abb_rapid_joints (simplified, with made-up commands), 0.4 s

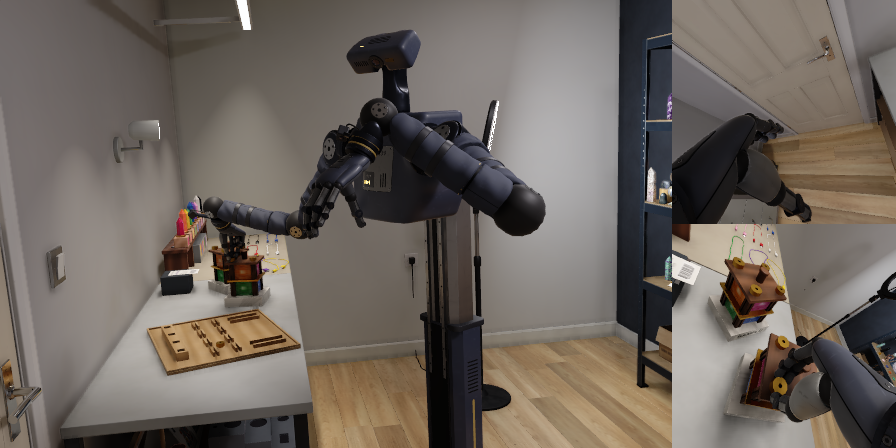R joints 6 41 45 71 -16 -105 85, 229 -758 180, -1 -2 -100, -80 -59 2, 18, tips 15 31 124, 24 64 125, 6 63 125, -10 43 56, -22 42 51. L joints 40 64 -13 129 64 -100 40, 457 319 436, 0 0 -100, -100 0 0, 96, tips 15 12 123, 21 -106 124, 4 -106 125, -13 -107 122, -28 -104 102. Torso joints 910. Base. Camera 1071 1307 625, -52 -84 -16, -84 54 -6
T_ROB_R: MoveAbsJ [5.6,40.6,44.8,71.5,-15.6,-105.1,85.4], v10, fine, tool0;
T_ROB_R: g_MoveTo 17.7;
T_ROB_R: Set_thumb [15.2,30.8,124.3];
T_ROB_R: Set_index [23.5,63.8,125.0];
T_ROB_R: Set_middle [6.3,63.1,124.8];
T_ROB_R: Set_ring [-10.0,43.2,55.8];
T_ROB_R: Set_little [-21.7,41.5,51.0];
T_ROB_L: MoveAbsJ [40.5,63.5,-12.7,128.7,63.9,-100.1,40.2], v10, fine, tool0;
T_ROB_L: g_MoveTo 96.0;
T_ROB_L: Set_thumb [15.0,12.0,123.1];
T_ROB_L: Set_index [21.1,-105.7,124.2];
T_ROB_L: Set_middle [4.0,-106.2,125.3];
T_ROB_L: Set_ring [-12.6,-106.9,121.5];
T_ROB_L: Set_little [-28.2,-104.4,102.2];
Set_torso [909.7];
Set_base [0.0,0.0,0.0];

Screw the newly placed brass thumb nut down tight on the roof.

T_ROB_R: MoveAbsJ [4.6,40.4,45.3,72.6,-14.7,-104.5,83.6], v20, fine, tool0;
T_ROB_R: g_MoveTo 19.7;
T_ROB_R: Set_thumb [15.2,28.7,124.3];
T_ROB_R: Set_index [23.6,65.8,125.0];
T_ROB_R: Set_middle [6.3,65.2,124.8];
T_ROB_R: Set_ring [-10.3,42.6,55.9];
T_ROB_R: Set_little [-21.2,41.1,51.4];
